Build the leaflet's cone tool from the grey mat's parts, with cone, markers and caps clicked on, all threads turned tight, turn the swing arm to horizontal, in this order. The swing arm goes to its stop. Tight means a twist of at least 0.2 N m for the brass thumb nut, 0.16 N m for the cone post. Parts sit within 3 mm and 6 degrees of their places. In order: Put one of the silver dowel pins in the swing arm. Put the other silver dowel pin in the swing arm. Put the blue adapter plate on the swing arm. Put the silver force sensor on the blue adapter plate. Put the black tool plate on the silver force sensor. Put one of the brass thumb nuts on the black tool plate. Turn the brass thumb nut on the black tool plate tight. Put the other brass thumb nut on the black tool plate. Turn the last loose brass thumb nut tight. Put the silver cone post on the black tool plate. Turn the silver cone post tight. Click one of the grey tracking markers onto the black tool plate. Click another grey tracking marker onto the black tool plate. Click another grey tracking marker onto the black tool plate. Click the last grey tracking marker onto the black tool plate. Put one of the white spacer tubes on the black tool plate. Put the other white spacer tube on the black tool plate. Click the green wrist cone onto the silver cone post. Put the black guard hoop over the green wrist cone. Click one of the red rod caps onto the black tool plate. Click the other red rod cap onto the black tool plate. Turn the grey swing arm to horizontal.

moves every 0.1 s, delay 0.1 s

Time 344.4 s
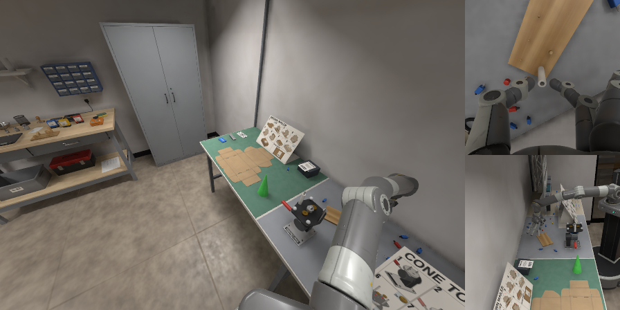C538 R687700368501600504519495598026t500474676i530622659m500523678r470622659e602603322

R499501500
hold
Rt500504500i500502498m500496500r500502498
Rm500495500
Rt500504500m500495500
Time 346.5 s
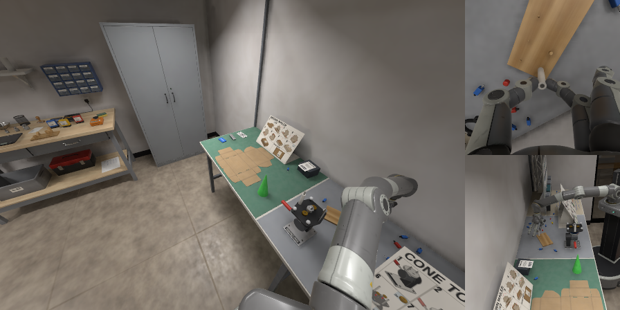C538 R687700368501600505519495598010t500482675i530603674m500514677r470608670e602603322

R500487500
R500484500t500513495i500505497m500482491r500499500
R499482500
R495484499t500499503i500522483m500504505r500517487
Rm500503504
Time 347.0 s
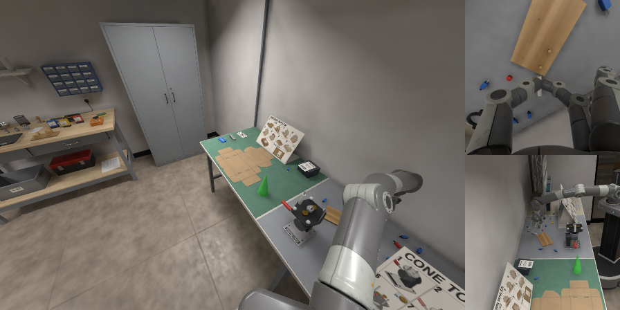C538 R687692368501600505519495598000t500487673i530605673m500505674r470607671e601598322

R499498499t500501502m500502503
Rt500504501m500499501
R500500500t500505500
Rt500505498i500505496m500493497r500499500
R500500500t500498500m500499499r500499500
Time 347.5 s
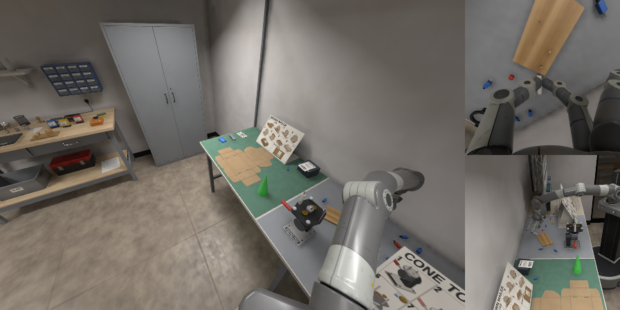C538 R685690368501600505519495598000t500488677i530620661m500508679r470624657e599596322

Rt500479507i500505496m500521506r500500499
Rt500450508i500502498m500555507r500502499
Rt500435503m500565504
Rt500445497i500501499m500553497
Rt500463493m500537492
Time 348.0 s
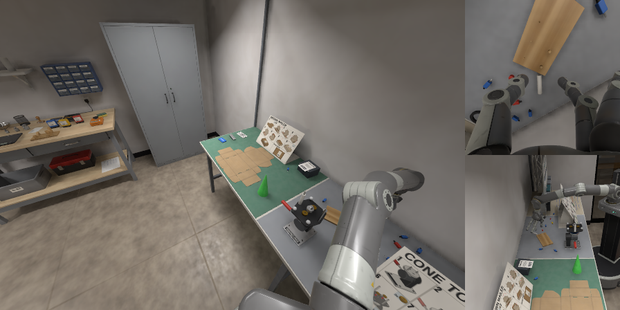C538 R686690368501600505519495598079t500450685i530623659m500552686r470625656e600596322

Rt500478493i500503497m500522493
Rt500486495
Ri500502498m500504498
R501499500t500504498m500492500
R502499499500500499500t500509499m500488500
